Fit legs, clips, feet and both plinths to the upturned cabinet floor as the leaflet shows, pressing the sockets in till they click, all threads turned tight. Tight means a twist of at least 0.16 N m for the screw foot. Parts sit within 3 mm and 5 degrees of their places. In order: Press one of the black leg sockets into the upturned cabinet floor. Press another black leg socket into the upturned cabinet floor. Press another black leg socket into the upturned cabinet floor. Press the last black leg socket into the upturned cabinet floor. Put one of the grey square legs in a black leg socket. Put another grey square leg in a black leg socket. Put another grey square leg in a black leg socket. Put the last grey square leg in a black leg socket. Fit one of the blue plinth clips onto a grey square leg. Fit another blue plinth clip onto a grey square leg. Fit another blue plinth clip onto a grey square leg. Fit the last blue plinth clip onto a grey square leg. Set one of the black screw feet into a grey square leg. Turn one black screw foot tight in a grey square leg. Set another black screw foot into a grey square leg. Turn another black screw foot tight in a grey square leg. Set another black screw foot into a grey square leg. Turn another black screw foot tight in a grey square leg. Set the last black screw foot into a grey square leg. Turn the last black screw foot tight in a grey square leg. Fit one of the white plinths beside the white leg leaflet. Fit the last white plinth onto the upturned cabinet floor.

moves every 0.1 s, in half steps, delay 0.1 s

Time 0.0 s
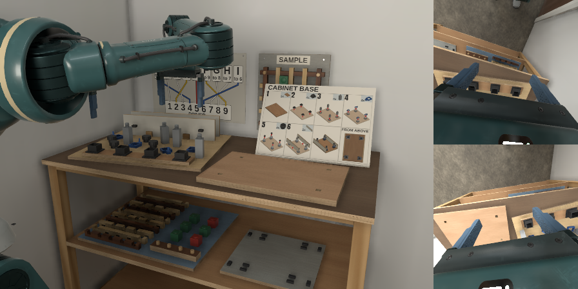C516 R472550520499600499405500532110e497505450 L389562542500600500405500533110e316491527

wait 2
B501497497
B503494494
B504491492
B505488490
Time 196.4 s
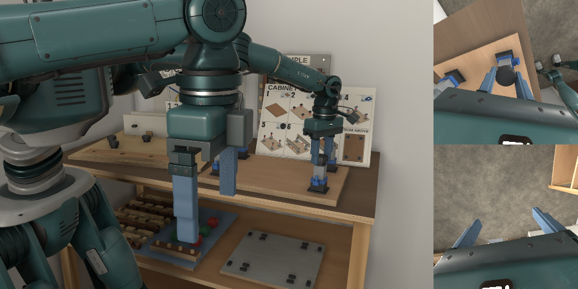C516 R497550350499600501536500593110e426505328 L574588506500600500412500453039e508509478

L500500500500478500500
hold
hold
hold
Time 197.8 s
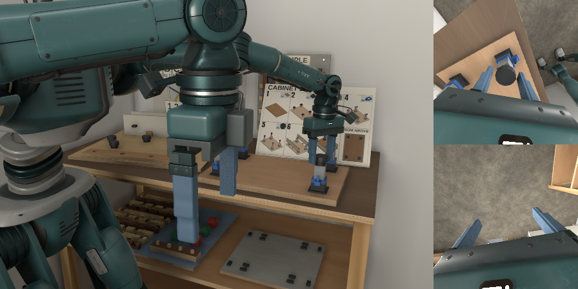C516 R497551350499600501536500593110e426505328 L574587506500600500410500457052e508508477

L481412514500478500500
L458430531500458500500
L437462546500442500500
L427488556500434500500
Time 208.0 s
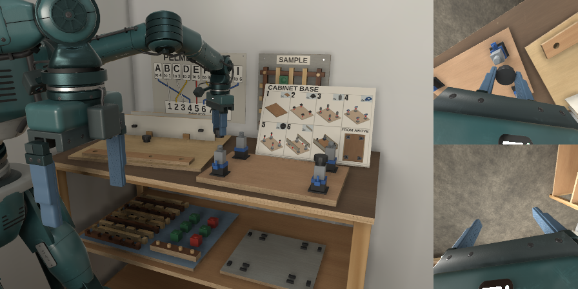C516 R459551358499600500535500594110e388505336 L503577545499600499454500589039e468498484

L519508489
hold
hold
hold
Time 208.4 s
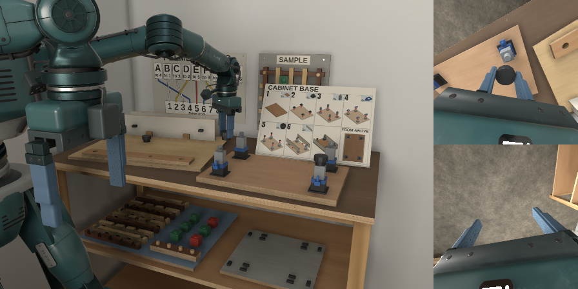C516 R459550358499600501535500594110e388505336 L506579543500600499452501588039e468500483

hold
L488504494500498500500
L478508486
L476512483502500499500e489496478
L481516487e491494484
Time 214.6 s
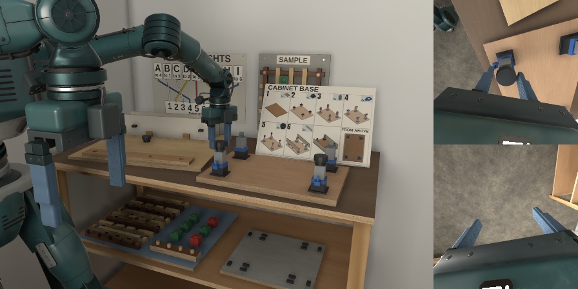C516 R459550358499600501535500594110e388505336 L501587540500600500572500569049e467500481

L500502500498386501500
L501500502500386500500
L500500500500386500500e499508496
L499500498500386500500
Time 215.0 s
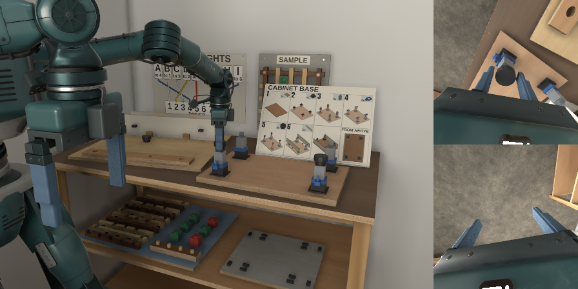C516 R459550358499600500535500594110e388505336 L501587540500600500498500600049e467504479

L500500500500394500500
L500500500500434500500
L500500500500476500500
L500500500
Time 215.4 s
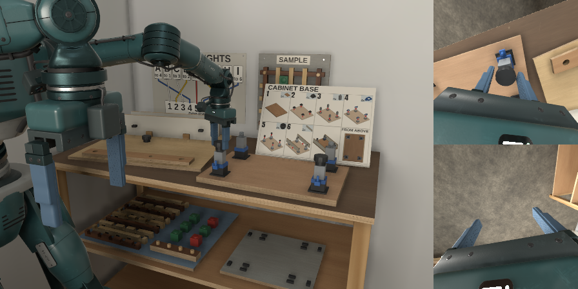C516 R459550358499600501535500594110e388505336 L501587540500600500441500581049e466505479

hold
L500500500500508500481
L500500500500546500500
L500500500500588500500e501484509
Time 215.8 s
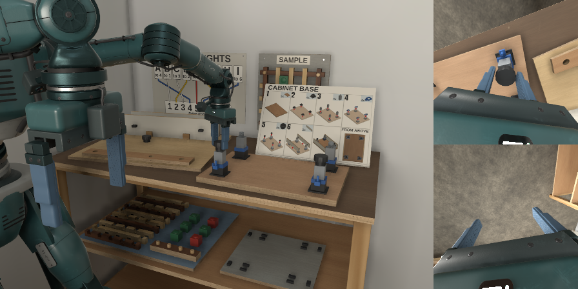C516 R459550358499600501535500594110e388505336 L501587540500600500446500584040e466505479

L500500500500608500500
L500500500500612500500
L500500500500614500500
L500500500500614500500
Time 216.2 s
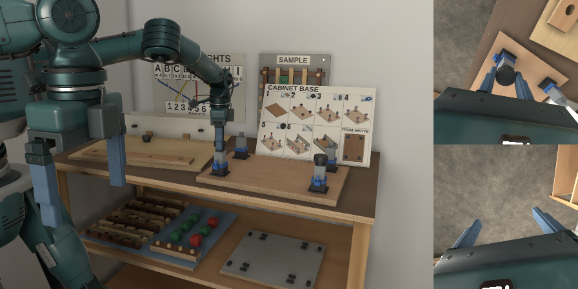C516 R459550358499600501535500594110e388505336 L501587540500600500521500598039e467502480

L500500500498612501500
L500500500498612501500
L500502500500614500500e500484507
L499502498500614500500
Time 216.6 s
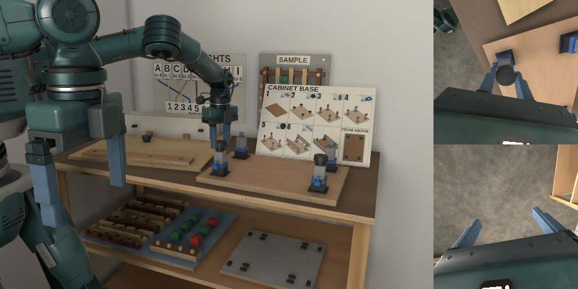C516 R459550358499600501535500594110e388505336 L501587540500600500586500551039e467501481

L499502498500614500500
L500502500498614501500
L500500500498612501500e501480514
L499500498500612500500
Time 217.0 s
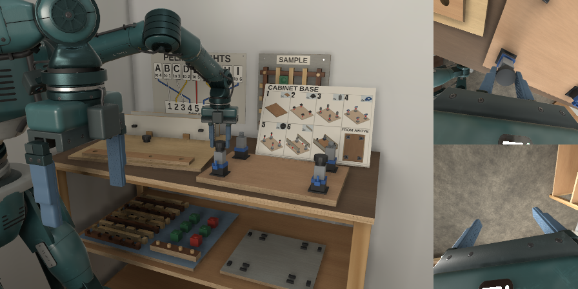C516 R459551358499600501535500594110e388505336 L501587540500600500595500470039e467498483

L499502498500612500500
L500502500500612500500
L500502500498614501500
L498502501498614501500e500476520
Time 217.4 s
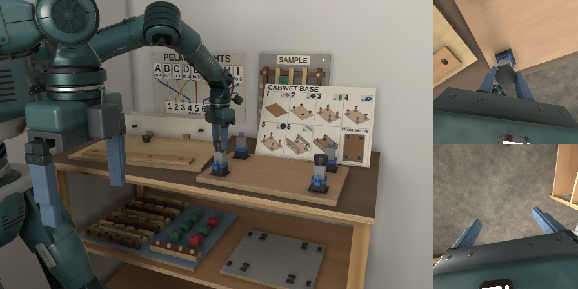C516 R459550358499600501535500594110e388505336 L501587540500600500542500409039e467494485

L498502501500612500500
L500502500500612500500
L500502500500612500500
L500502500500614500500
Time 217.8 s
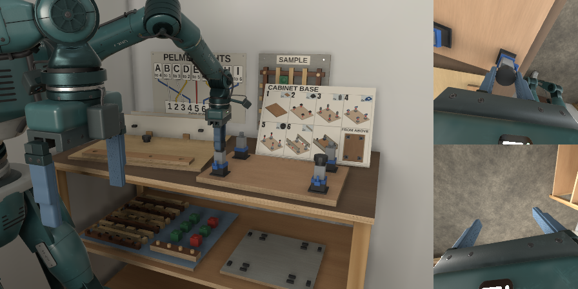C516 R459550358499600501535500594110e388505336 L501587539500600500461500408039e467489489

L498502501500612500500
L498502501500614500500
L500502500500614500500
L500502500500598500510
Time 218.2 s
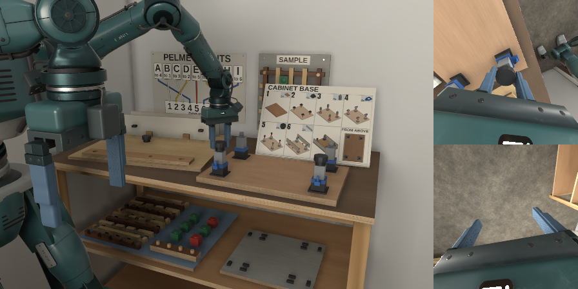C516 R459551358499600501535500594110e388505336 L501587540501600500406501467039e466484494

L500502500498520501509
L500500500498436501500
L502500499500396500500
L502498499502388499500
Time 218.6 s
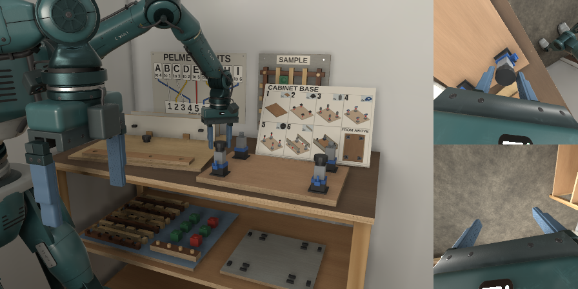C516 R459550358499600501535500594110e388505336 L501587540500600500407500464048e466483496

L501500502500386500500
L501500502500386500500
L500500500500388500500
L499500498500388500500
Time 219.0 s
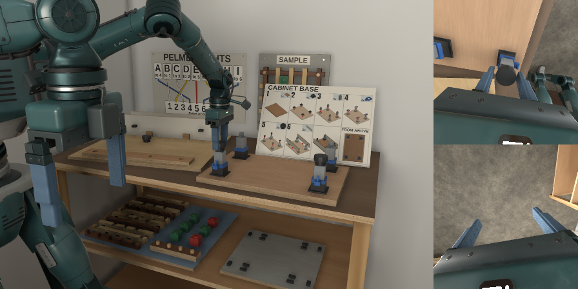C516 R459550358499600500535500594110e388505336 L501587540500600500464500407048e467488490

L500500500500388500500
L501500502500386500500e501516487
L500500500500386500500
L500500500500388500500
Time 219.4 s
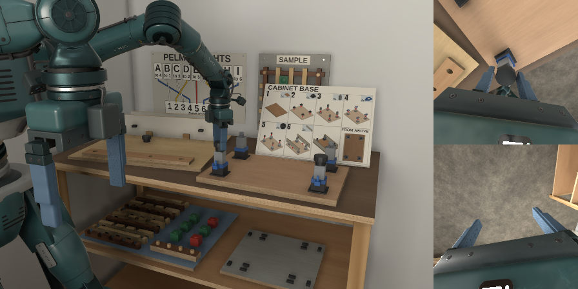C516 R459550358499600501535500594110e388505336 L501587540500600500545499411048e467493486

L499502498501388502500
L500500500500388500500
L500500500500388500500
L500500500500386500500
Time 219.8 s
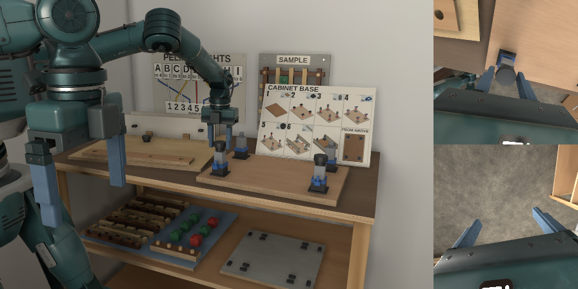C516 R459550358499600501535500594110e388505336 L501587540501600500596499472048e467497483

L500500500500386500500e500512493
L500500500500388500500
L500500500500386500500
L500500500500388500500
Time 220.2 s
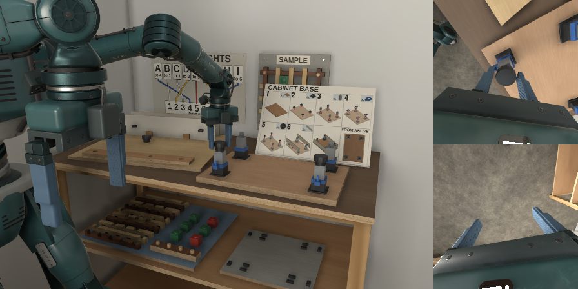C516 R459550358499600501535500594110e388505336 L501587540500600500585500553048e467500481

L500500500498388501500
L500500500500386500500e500508497
L500500500500386500500
L500500500500388500500
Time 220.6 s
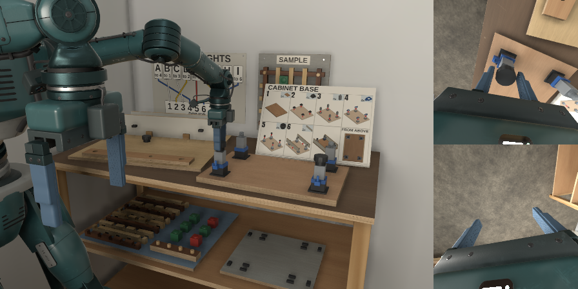C516 R459550358499600501535500594110e388505336 L501587540500600500518500598048e467503480

L500500500500388500500
L500500500500394500500
L500502500500432500500
hold
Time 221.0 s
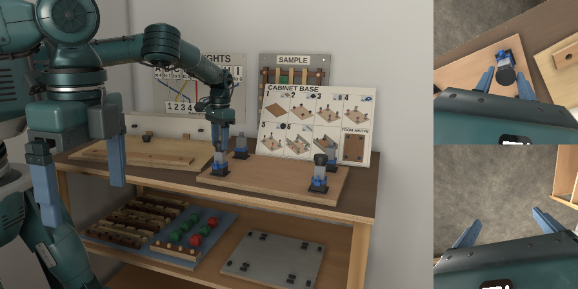C516 R459551358499600501535500594110e388505336 L501587540500600500444500583048e467505479

hold
hold
L500498500500546500482e500490503
L500500500500592500500
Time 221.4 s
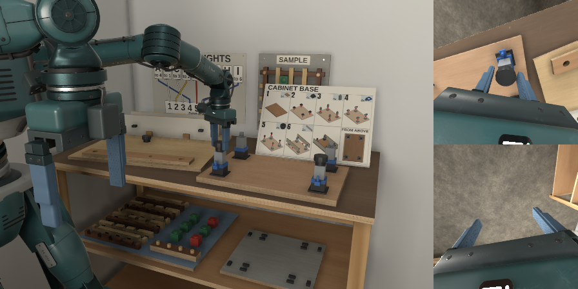C516 R459551358499600501535500594110e388505336 L501588540500600500444500583048e467506478

L500500500500612500500
L500502500500614500500
L500502500500614500500e501486509
L500502500500614500500
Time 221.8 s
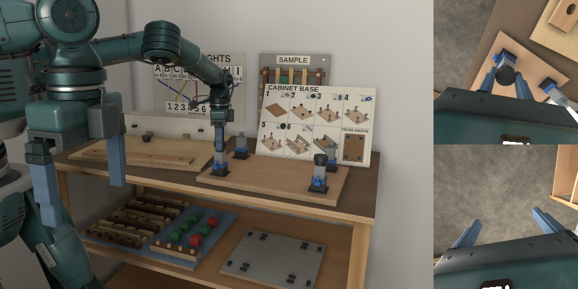C516 R459550358499600501535500594110e388505336 L501587540501600500521500598039e467504479

L500502500500614500500
L500500500500612500500
L500502500500612500500
L500502500500614500500e501486509
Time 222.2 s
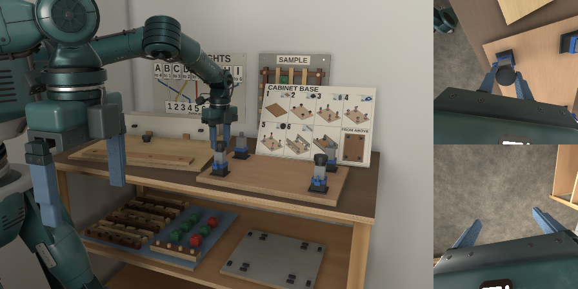C516 R459550358499600501535500594110e388505336 L501587540500600500586500551039e467501481

L500502500500614500500
L500502500500614500500
L500502500500612500500e500482510
L500502500500612500500
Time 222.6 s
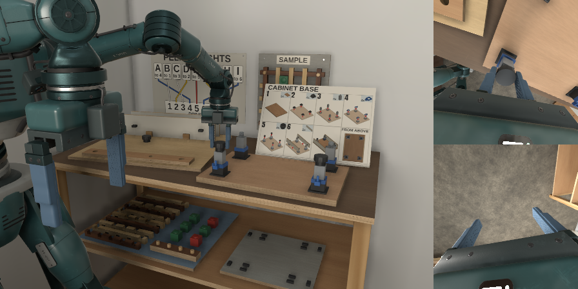C516 R459550358499600501535500594110e388505336 L501588540500600500595500470039e467498482

L500502500500614500500
L500502500500614500500
L500502500500612500500
L500502500500612500500e500476520
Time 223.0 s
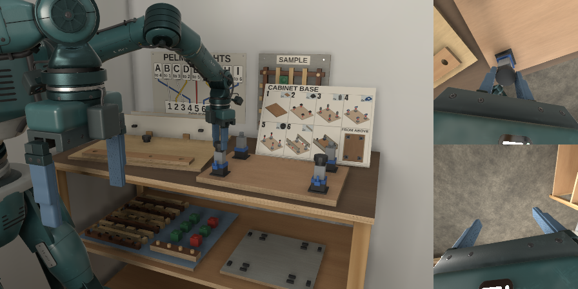C516 R459551358499600501535500594110e388505336 L501588540500600500542500409039e467495485

L500502500500614500500
L500502500498614501500
L500502500498612501500
L500502500500612500500
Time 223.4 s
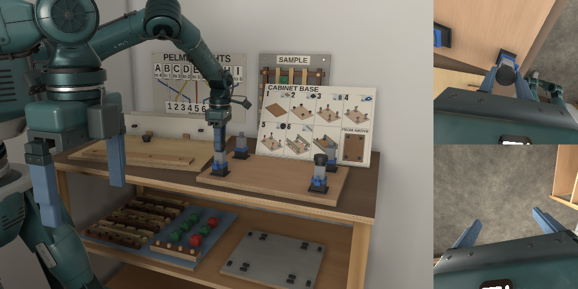C516 R459550358499600501535500594110e388505336 L501588540500600500461500408039e467490489

L498502501500612500500
L498502501498614501500
L500502500498614501500
L500502500498598501510
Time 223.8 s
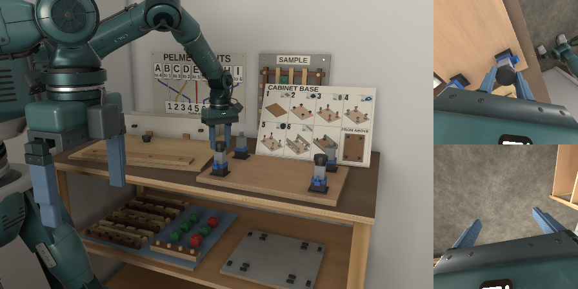C516 R459550358499600501535500594110e388505336 L501588540500600500406500467039e466485494

L500502500500524500509
L500500500500442500500
L500498500500400500500
L500500500500392500500
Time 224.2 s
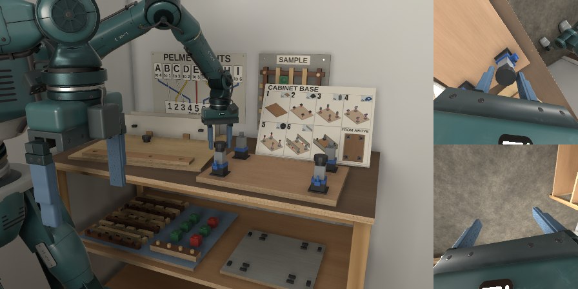C516 R459550358499600501535500594110e388505336 L501588540500600500406500467048e466483495

L500500500500394500500
L500500500500394500500
L500500500500394500500
L500500500500392500500
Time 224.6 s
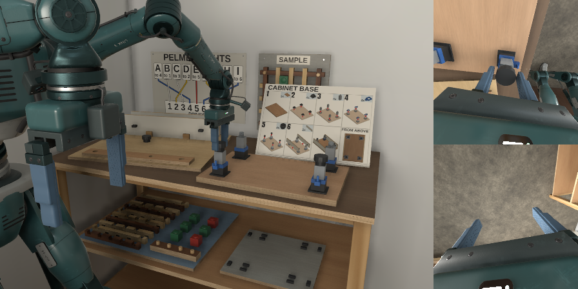C516 R459550358499600500535500594110e388505336 L501588540500600500457500410048e467489490

L500500500500394500500
L500500500500394500500
L500500500500394500500
L502500499500392500500
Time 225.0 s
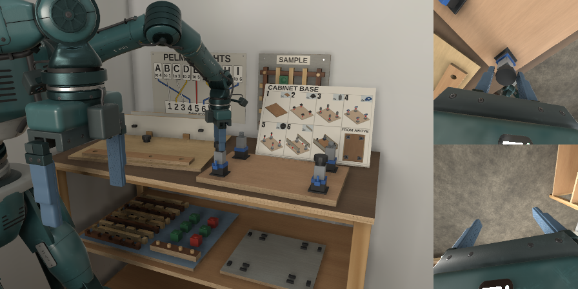C516 R459550358499600501535500594110e388505336 L501588540500600500534500406048e467493486

L500502500500394500500e500514490
L500500500500394500500
L500500500500394500500
L500500500501394502500
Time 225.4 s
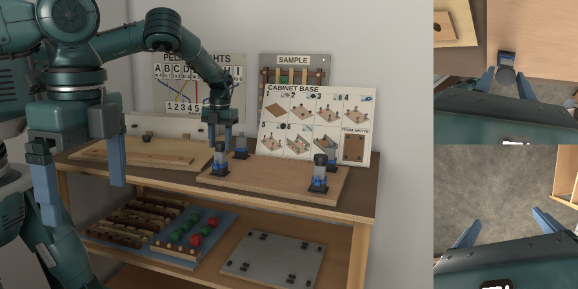C516 R459550358499600500535500594110e388505336 L501588540501600500590499457048e467497483

L500500500501394502500
L500500500500394500500
L500500500500394500500e500508497
L500500500500392500500
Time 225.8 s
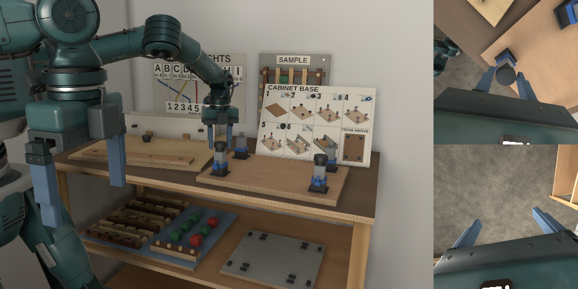C516 R459550358499600501535500594110e388505336 L501588539500600500594500533048e467501481

L500500500500394500500
L500500500500394500500
L500500500500394500500
L500500500500394500500
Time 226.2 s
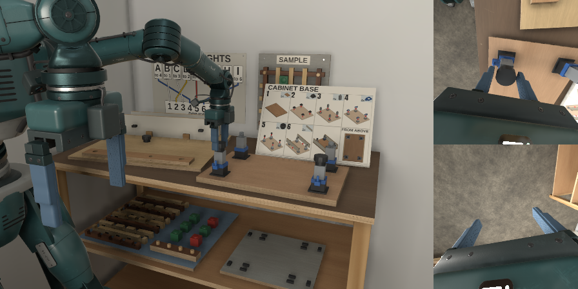C516 R459550358499600501535500594110e388505336 L501588540500600500543500590048e467503480

L500502500500392500500e500502500
L500500500500400500500
L500500500500436500500
hold
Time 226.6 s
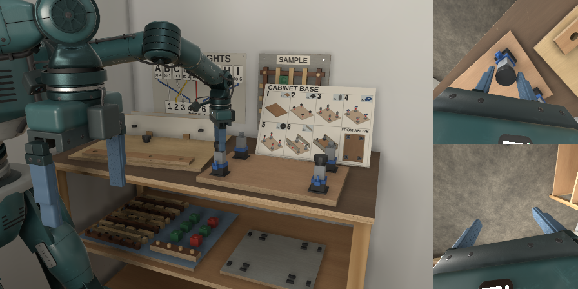C516 R459550358499600501535500594110e388505336 L501588540500600500472500596048e467504479

hold
hold
L500500500500546500482
L500500500500592500500
